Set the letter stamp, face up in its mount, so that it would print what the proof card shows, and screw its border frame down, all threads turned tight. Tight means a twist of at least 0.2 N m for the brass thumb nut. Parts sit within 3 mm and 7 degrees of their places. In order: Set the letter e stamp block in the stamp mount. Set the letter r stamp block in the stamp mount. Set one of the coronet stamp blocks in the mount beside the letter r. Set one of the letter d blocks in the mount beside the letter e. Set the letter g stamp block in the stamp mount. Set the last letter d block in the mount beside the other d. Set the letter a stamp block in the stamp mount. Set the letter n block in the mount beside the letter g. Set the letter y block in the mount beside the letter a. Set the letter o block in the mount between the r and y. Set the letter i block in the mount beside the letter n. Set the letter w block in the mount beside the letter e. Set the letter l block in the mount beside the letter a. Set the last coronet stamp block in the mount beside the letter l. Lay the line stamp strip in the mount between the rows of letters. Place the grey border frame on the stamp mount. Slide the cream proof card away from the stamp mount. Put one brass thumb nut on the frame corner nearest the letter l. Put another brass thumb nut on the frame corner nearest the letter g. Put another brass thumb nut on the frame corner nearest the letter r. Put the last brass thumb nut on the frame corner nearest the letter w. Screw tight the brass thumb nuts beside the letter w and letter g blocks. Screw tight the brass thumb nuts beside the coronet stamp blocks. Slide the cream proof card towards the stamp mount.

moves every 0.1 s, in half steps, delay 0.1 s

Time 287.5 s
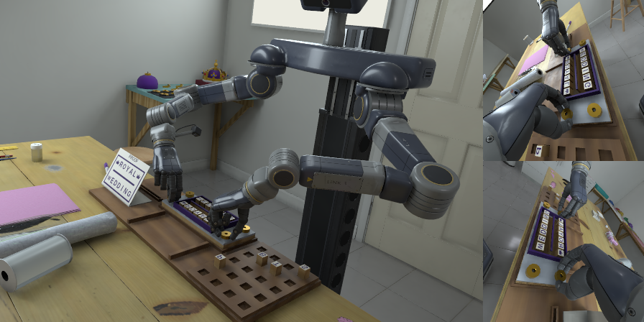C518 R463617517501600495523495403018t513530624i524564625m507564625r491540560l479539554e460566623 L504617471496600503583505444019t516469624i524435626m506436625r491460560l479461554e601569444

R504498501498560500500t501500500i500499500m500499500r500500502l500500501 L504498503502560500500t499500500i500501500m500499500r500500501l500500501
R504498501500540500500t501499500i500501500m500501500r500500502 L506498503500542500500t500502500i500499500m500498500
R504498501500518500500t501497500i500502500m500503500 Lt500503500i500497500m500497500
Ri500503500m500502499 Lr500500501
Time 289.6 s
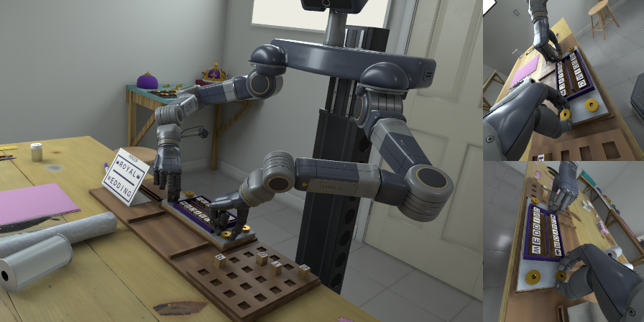C518 R463617517501600494519494402017t515531624i524562626m506564625r490540562l479540556e461567622 L504617471495600504580506440018t516470624i524438626m506435625r490460562l479460556e603569445

R502500502500502500500r500500497l500500498 Lr500500497l500500498
R502500502500510500500l500500498 L500498500500510500500
R500500502500520500500 L500498500500520500500r500499497l500499498
R500500502500524500500r500501497l500501498 L500500500500524500500t500485496l500499498e478494496
R500500502500526500500 L502500500500524500500t499487496r500499498l500499498
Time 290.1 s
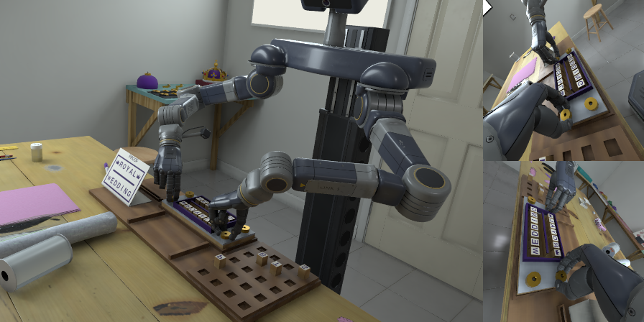C518 R464617517501600494508494400017t515531624i524562625m506564625r490541559l479540553e462567624 L504617471495600504572506431018t517469624i524438626m506436625r490459558l478459553e600569444

R500500502500526502500 L502498500500524500500r500499498l500499498
R500500502500526502500t502518494i499492497r500501499l500501498 L502500500500526500500t499486496
R498500502500526500500 L502500500500526500500t499484495i498509497m500509496r500499499
R498500502500526500500 L502500502500526498500t498483494i498511496m500510496r500498499
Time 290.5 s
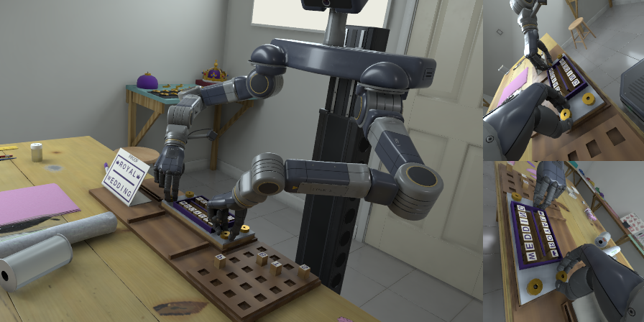C518 R464617517500600494491494401016t513531624i524560625m506565626r490542557l478542551e463569624 L504617471496600505560507420017t517469624i524437626m505436625r490459556l478458551e595569444

R498498502500526500500t504518494m500488495r499501499e505514497 L502500502498526498500t498482494
R498498502500524502500 L502498502498524500500t497482494i498512496
R498498502500516502500 L504498503500514500500
Rt507518494
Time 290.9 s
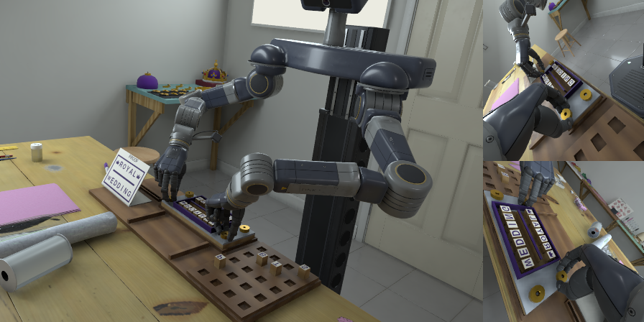C518 R464617517498600494474493404016t511531624i525560625m506565626r490543556l478542551e464572624 L504617471497600505545506411017t518468624i524436626m505438625r490457556l478458551e590568444

hold
hold
R497500504502512500500 L504500503500512500500t495482494m501507497
R497500504502520500500 L502500502500520500500
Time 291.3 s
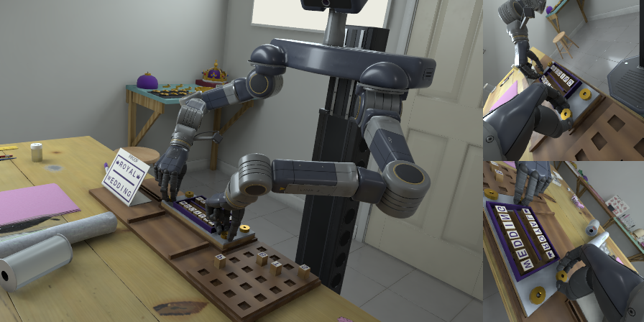C518 R464617517498600494470494405017t512531624i525561625m506565626r490543556l478542551e464573623 L504617471497600506542507410017t518468624i524436626m505438625r490457556l478458551e589568444

R500498502500524500500t508518494m499487495 L502500502498524500500e472488497
R500498502500524502500 L504500503498524500500
R500498502500524502500 L504500503500524498500t493482493
R502498502500524500500 L504500503500526498500
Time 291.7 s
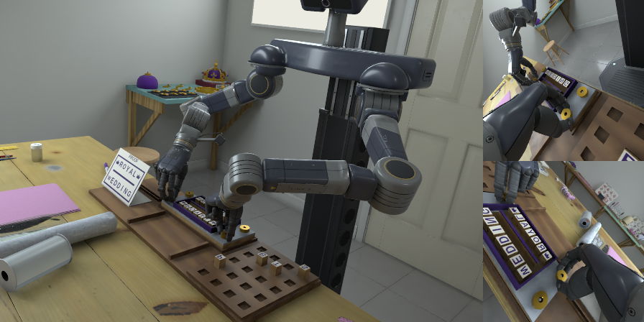C518 R464617517497600494455494411017t512531624i525562625m506565626r490543556l478542551e466578621 L504617471498600506527506404017t519469624i524436626m505437625r490457556l478458551e584566444

R502498502500524500500 L504500503500526500500
R500500502500524500500 L500500500500522500500i498509497m501510496
R497500504500516500500 L500498502498514500500
L500498502
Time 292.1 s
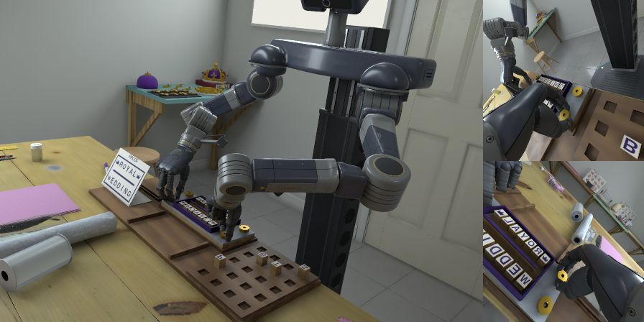C518 R464617517497600495442494419016t517532624i525561625m506566626r490543556l478542551e467582618 L504617471499600506512506401017t516469624i523439625m506435625r490457556l478458551e579565444

hold
hold
R499500504502506500500t501516494e497498493 L500498502500506500500
R499500504502514500500e496502487 L500498502500514500500
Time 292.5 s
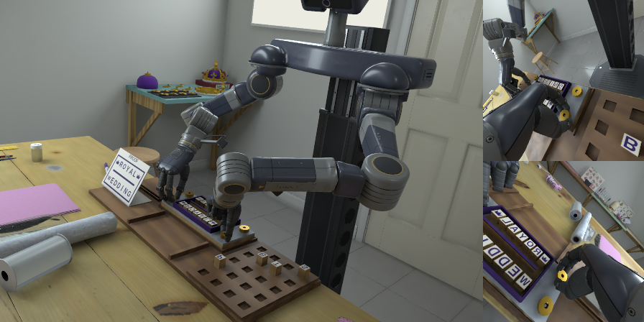C518 R464617517497600495440494420016t517532623i525561625m506566626r490543556l478542551e467582617 L504617471500600506510506401017t516469624i523439625m507435625r490457556l478458551e579565444

R499500504500516500500 L498498502500516500500
R499498504500516500500 L498498502500514500500
L500498502500510500500t494482494i499508498
hold
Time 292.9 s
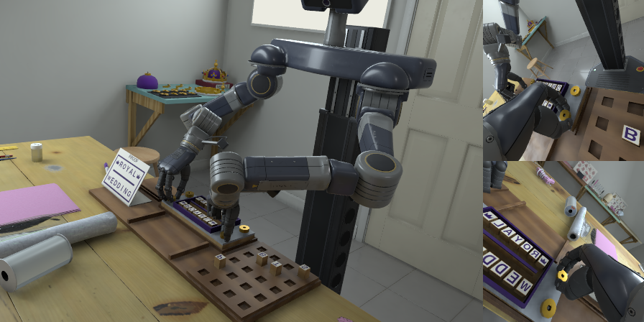C518 R464617517496600495433494426016t516532623i524560625m506566626r490543556l478542551e467584615 L504617471500600506500506400017t516469624i523439625m507435625r490457556l478458551e575564445

hold
hold
R499500506500510500500 L500500502500508500500
R499500506500518500500t501516495m500486494 L498498502500516500500
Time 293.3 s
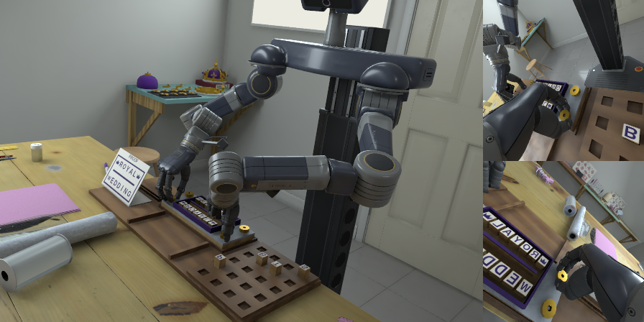C518 R464617517496600495431494428016t516532623i525561625m506566626r490543556l478542551e468585614 L504617471501600506498506400017t516469624i524439625m507435625r490457556l478458551e575564445

R497500506502514500500 L498498502500520502500e475488504
L499500504500518502500
R499500506 L499498504500512500500
hold
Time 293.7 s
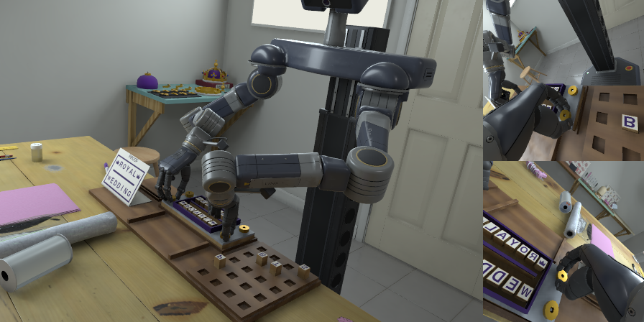C518 R464617517496600496427494432016t516532623i524560625m506566626r490543556l478542551e468586612 L504617471501600506486506401017t516469624i524439626m507435625r490457556l478458551e571562446

hold
Rt501512496i498495498m500489495 Lt495486495i499506498m500508497
Rt500504499i499498500m500496499 Lt498495499i500502499m500503499
Rt500499500i500501500m500501500 Lt500501500i500499500m500499500
Rt500498500i500502500m499502500 Lt500502500i500498500m500498500
Rt500497500i500503500m500503500 Lt499503500i500497500m500496500
R499500504t500497500 Lt499503500i500496500m500496500
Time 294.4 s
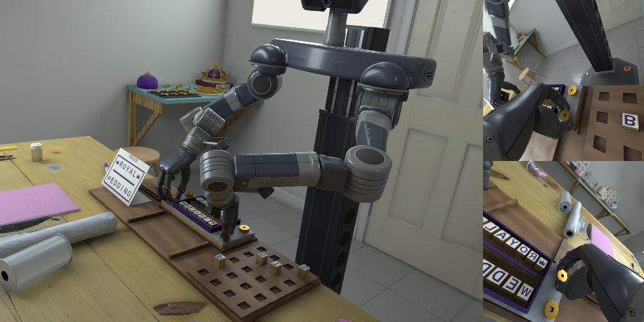C518 R464617517496600496427494432021t515530624i525564625m506568626r490543556l478542551e468586612 L504617471501600506486506401022t517472625i524437626m507434626r490457556l478458551e571562446

Ri500501499 L502500500t499503500m500498500
Rt500499500 L502500500
hold
Ri499499500
hold
Ri499498500
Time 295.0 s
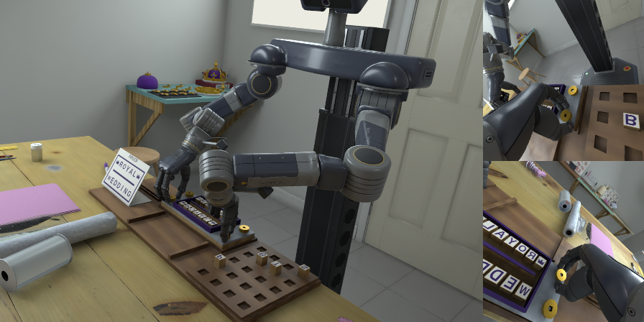C518 R463617517496600496427494432025t515528624i524566625m507570626r490543556l478542551e468586612 L504617471501600506485506401027t516474624i524433626m507431626r490457556l478458551e571562446

hold
R502498500500496502500 L502500500500496500500
R502498500500476500500 L502500498500474500500t499502500
R502498500500452500500 L502500498500448500500
R500500502500430500500e483438554 L504500501500426500500e581520488
R500500502500416500500i501499500 L504500501500412500500t501501500
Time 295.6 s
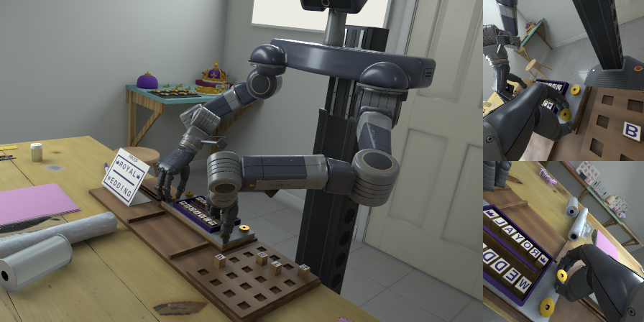C518 R464618517497600496446494416024t515528624i524565625m507570626r490543556l478542551e466578620 L504617471500600506512506401028t515476624i524433626m507432625r490457556l478458551e582565444

R497498504498424500500i501500500 L502500500500418502500t501499500e588518497
R496498501498442500500t499501501i499498501m500493499r500498510l501497509 L500500502500436502500t500495500i500505500m499500500r500503510l501503509
R498498500498466500500t499507501i499496501 L500500502500464500500t499489500i500506500
R500498500t500503501m500493499 L500502500t499497499i500502499m499502499
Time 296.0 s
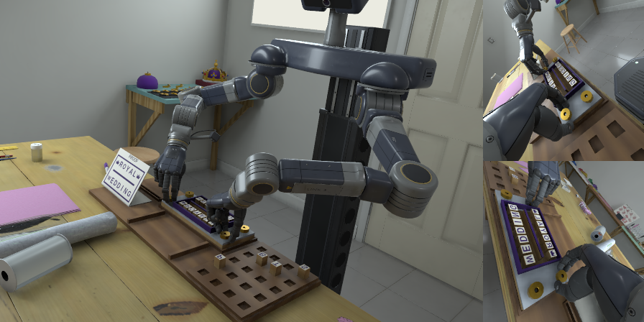C518 R463617517499600494493494400022t515528624i524564625m507567626r490541561l479540555e461566624 L504617471496600505562506421025t516473624i524435626m507431625r490459561l479461555e596568444

R500500502t500503499i499497499m499497499 Lt501492497i499505498m500506498r500500501l500499500
Rt501513495i499493497m499492496r500500499l500501499 Lt502484493i498509496m499510496r500500497l501500497
Rt502522492i498489496m499488495r500500497l501500497 Lt502478492i498513496m499511497l501500497
Rt501520493i498490496m500490495 L502500500r500500497l501500497
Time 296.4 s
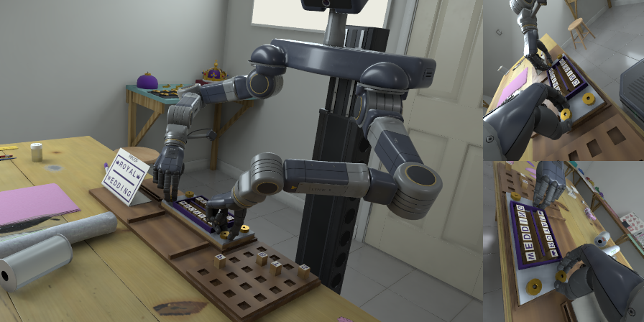C518 R463617517499600494495494400018t516530624i524562625m506565625r490541565l479539559e461566624 L504617471496600505563507423018t516468623i524436625m506434624r490460563l479461557e596569444

Rt500516494i498492497m500491496r500500497l501501497 Lt502479493i497514496m500511497r500500497
Rt500517494i498491497m500490496r500500497l501500497 Li497513496m500511496l500500498
Rt500520493i499490497m499489496 Lr500500497l500500498
R500498500500502500500t501522492i498489496m499488495r500501497l500500498 Lt501479492l500500498
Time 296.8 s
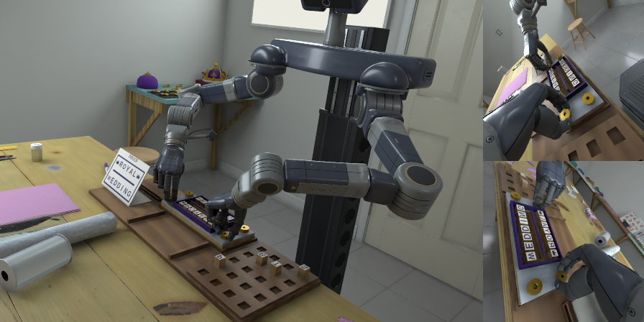C518 R463617517499600494495494400017t516531623i523561625m506565625r490540561l479540555e461566624 L504617471496600505563507423017t516468623i524437625m505435625r491460560l479461554e596569444

R500498500500510500500t501523492i498488496m499487495l500500498 L500500500498510500500
R500498500500520500500r500501497 L500500500500520500500r499499498l500499498
R500498502500524500500t501523491l500501498 L500500500500524500500
R498498502500526500500 L500500500500526500500
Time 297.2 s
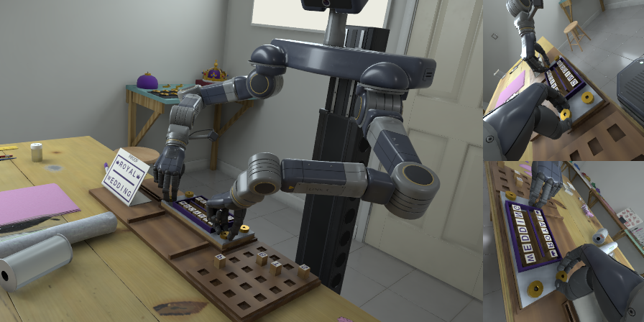C518 R464617517499600494485494401016t515531624i524560625m506565625r490541558l479540553e462568624 L504617471496600506555507417017t516468623i524437625m505435625r490460558l479460552e593568444

R498498502500526502500i498490496m500486494r500501498 L500500500500526500500r500499499l500499499e470488497
R498498502500526502500 L500500500498524500500
R498498502500526500500r500501499l500501499 L502500500498524500500t497480492m501510496r500498499l500499499
R497498504500526500500 L502500500500526500500
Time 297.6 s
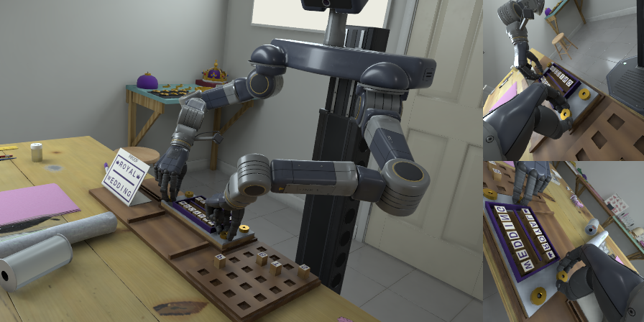C518 R464617517498600494467494406016t512532623i524559624m506566626r490542556l478541551e464574623 L504617471497600506539506408016t519467623i524437625m505436624r490459556l478459551e588567444

R497498504500526502500t507523492r500501499 L502500500500526498500
R495498503502524502500e501516484 L502500500500524498500t495480493i498514495
R495498503502516500500 L502500500498516500500
hold
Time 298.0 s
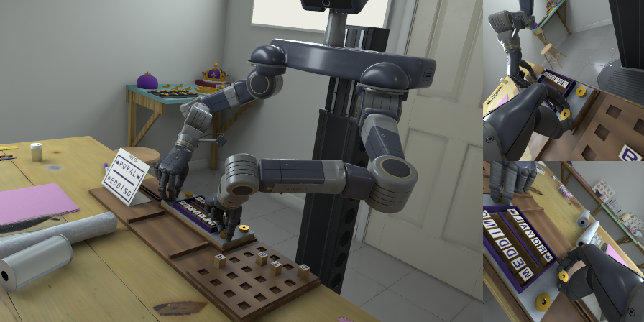C518 R464617517497600494452494412016t511532623i524559624m507567626r490543556l478542551e465578620 L503617470499600507523507403017t519468623i524436625m506436624r490457556l478458551e582566444

R495498505500504502500t509523491i498492497m499483493 Lt494480492m500509496
hold
hold
R495498505502512500500t510523491 L504500501500510500500
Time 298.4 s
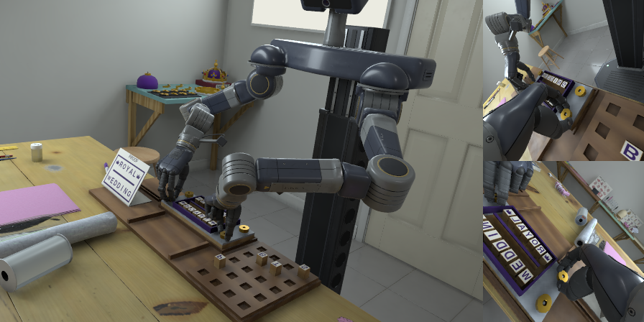C518 R464617517497600494451493413016t511532623i524559624m507567626r490543556l478542551e466578620 L503617470499600506522506403017t517468623i524436626m505436624r490457556l478458551e582566444

R495498505502522500500 L504500501500520500500
R495500505502526500500t507523492i498490497m498481492 L502500502500524500500
R493498507502526502500t500519493m498480491 L502500502500524500500
R492500509502526502500t495514495i498491497m498484494 L502500502498524500500e469486503
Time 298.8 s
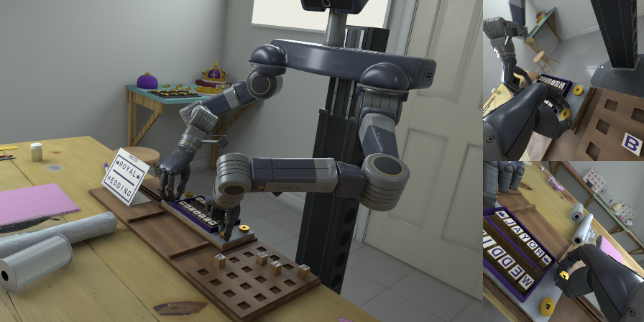C518 R464617516497600494440494420000t524545619i523556624m507565626r490543556l478542551e466582616 L503617470499600507509507401017t516467623i524436625m505436624r490457556l478458551e577565445

R494502509502526500500m499484494 L502500500498524500500t495481493
R494502511502526500500 L500498502500524500500t495482493m501513495
R494502509502522500500t495511495i499490497m499483493 L500498500500522500500i498511496
R496504510502514500500 L500498500498514500500
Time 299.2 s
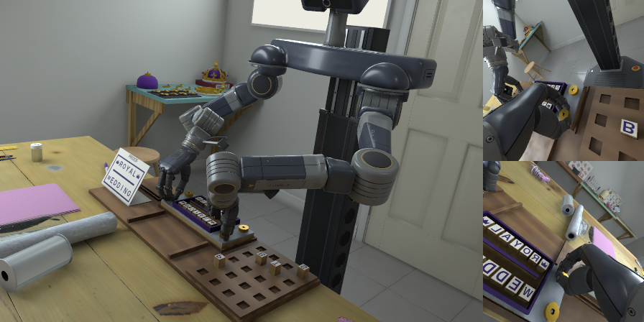C518 R464617516496600495427493432000t523545620i522555624m507565627r490543556l478542551e467585611 L504617471500600507491507401015t515466623i524439624m506433625r490457556l478458551e572563446

Rt495510496i499491497 L498498500498506500500t497481493i498510497m500517494
Rt495509497i499492497m499484494 Lt499482493i499507498m499518493
Rt495507498i499493497m499485494
R498504510t495506498m499486494 Lt499486496i499505499m499514495
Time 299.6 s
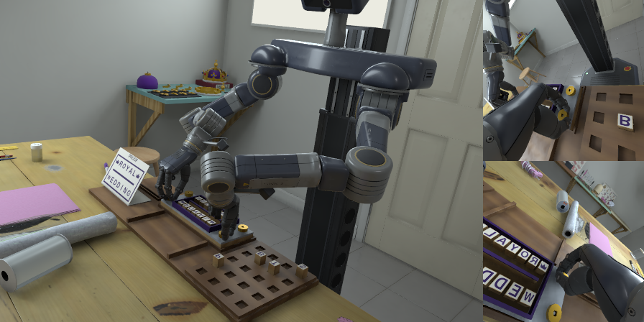C518 R464617516496600495424493435000t523545620i524555624m506564627r490543556l478542551e467586611 L504617471501600506486507401013t513465622i523443624m508432626r490457556l478458551e571563446

R499502508t494500500i499498499m499490496r500499502l500499501 Lt499495499i499501500m499505499
R499498508t493489502i500507500m500498497r500498506l501499503e494492497 Lt500501500i500499500m500499500
R499492508t492481504i501512501m500503498r500498509l501498507e492490497 Lt500502500i500498500m500498500
R501488508t492480504i501512501m500504499l501499505e494492497 Lt499503499i500497499m500497499
R501490506t492483502i500508501m500505500l500499503
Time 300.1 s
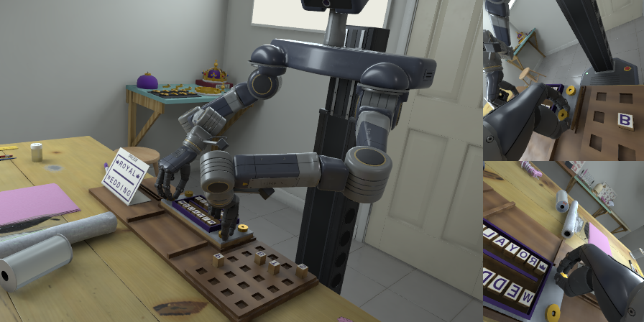C518 R463615517495600496424494436016t518533623i524563625m506565625r490541563l479540555e466584611 L504617470501600506486506401018t514467623i524440624m507429626r490457556l478458551e571562446

R502492502t498494500m500502500r500500502l500500502 Lt499502500
Rt500499500 Lt500501500m500501500
Rt501502500l500500502 Li499501500m500503500
Rt501502500
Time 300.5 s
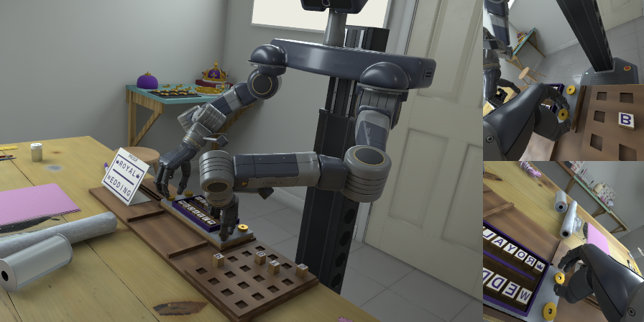C518 R463614517495600496424494435029t515524624i524568626m506569625r490541566l478539559e466584611 L504617470501600506486506401021t513470622i523438624m507429626r490457556l478458551e571562446

Lm500502500
hold
Li499502500
Lm500502500
hold
R500500502500496500500
R499502506500476500500 Li500502499
R496506510500452500500
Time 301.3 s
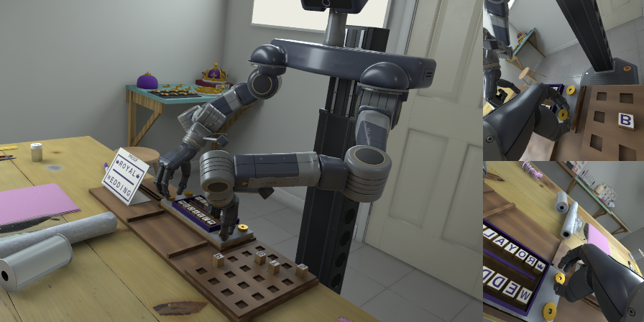C518 R463615517496600496429494430028t515525624i524568626m506569625r490541566l478539559e466583613 L504617470501600506486506401020t513470622i523439624m507430626r490457556l478458551e571562446

R497508508500428500500e493446566 Lm500502499
R499510504500414500500e480424555
R500508502500420500500
R498506500498436500500t500503500i500496500m500497500
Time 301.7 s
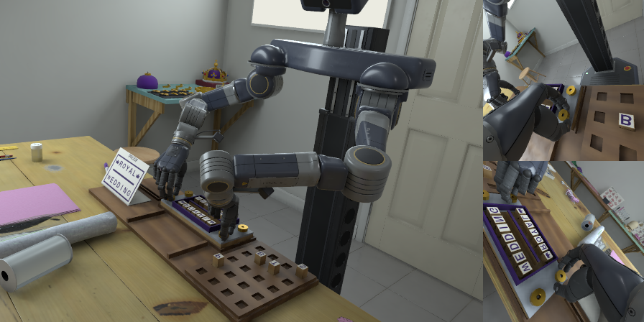C518 R463617518498600495478495402028t515525624i524568626m506569625r490541566l478539559e463569624 L504617471501600506486506401020t513470622i523439624m507430626r490457556l478458551e571563446

R498502500498462500500t500510500i500494500m500490500 Lm500502500
R498500500t500510500
Rt500504500i500494500m500501500
Rt500504498i500497499m500498498
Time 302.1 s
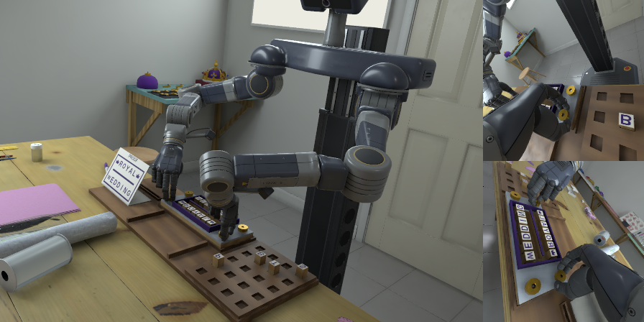C518 R462617518499600494495494400020t515529625i524563626m506565626r490541566l478539559e462566625 L504617471501600506486506401020t513470622i523439624m507431626r490457556l478458551e571563446

R502502502t501514495i499493497m500493496r500500498l501500499
Rt502522492i498490496m499488495r500500497l501500497 Li499501499
R502500500500510500500t502517495i498491498m499490497
R502498500498520500500i498492498r500500497 Lm500502499
R502498500498524500500t503519494i498491497m500490496r500500497l500500498
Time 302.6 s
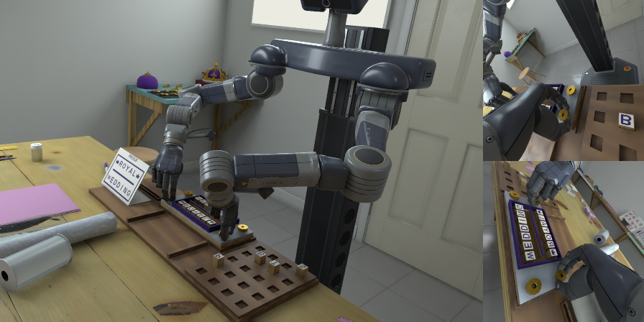C518 R462617518499600494490494401018t514530624i524563626m506564625r490541563l479539556e463567625 L504617471501600506486506401020t513470622i523439623m507430626r490457556l478458551e571563446

R500500500500524500500t504522493i498490496m500488495l500501498 Li499502500
R500500502500526500500t505524491i498489496m500487494r500500497l501501498
R500498502500526500500l500501498
R498498502502526502500m499486494r500501497l500501498e504518490
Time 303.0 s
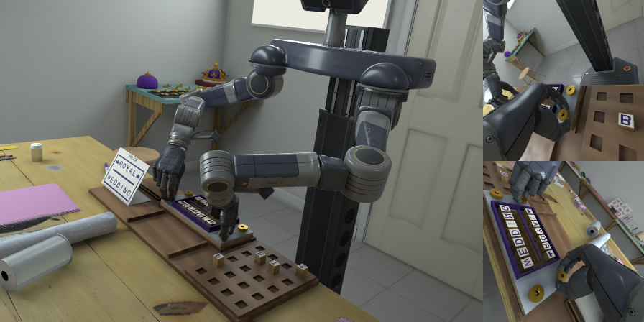C518 R463617518499600494472494404017t514531624i524562625m506565626r490541560l479540554e465573625 L504617470501600506486506401020t513470622i523439624m508430626r490457556l478458551e571563446

R498500502502526502500l500500498
R497500504500526500500 Li500502499
R497498504500524500500r499501498l500501499
R498498502500516500500
